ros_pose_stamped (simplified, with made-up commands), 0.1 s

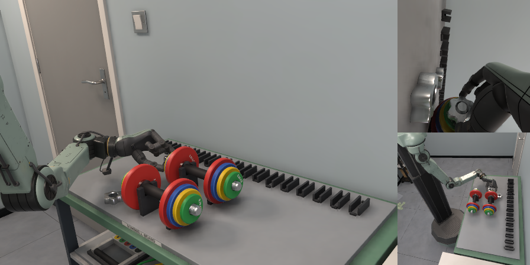R 443 402 85, 66 -65 -37, 75 57 35, 31, tips 10 21 148, 27 87 151, 8 54 76, -13 52 67. Base. Camera 387 -695 554, 13 93 -33, 98 -17 -8
pose: {position: {x: 0.4428, y: 0.4016, z: 0.0854}, orientation: {x: 0.453, y: 0.694, z: -0.107, w: 0.549}}
gripper: {position: 0.0305}
thumb: {thumb_x: 0.0096, thumb_y: 0.0209, thumb_z: 0.1476}
index: {index_x: 0.0265, index_y: 0.0872, index_z: 0.1511}
middle: {middle_x: 0.0078, middle_y: 0.0538, middle_z: 0.0756}
ring: {ring_x: -0.0133, ring_y: 0.0516, ring_z: 0.0674}
base: {forward: 0.0000, left: 0.0000, turn_left: 0.000}

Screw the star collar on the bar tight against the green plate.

pose: {position: {x: 0.4424, y: 0.4005, z: 0.0858}, orientation: {x: 0.452, y: 0.694, z: -0.105, w: 0.551}}
gripper: {position: 0.0328}
thumb: {thumb_x: 0.0096, thumb_y: 0.0169, thumb_z: 0.1476}
index: {index_x: 0.0265, index_y: 0.0877, index_z: 0.1501}
middle: {middle_x: 0.0078, middle_y: 0.0538, middle_z: 0.0755}
ring: {ring_x: -0.0133, ring_y: 0.0517, ring_z: 0.0675}
base: {forward: -0.0003, left: 0.0000, turn_left: 0.000}
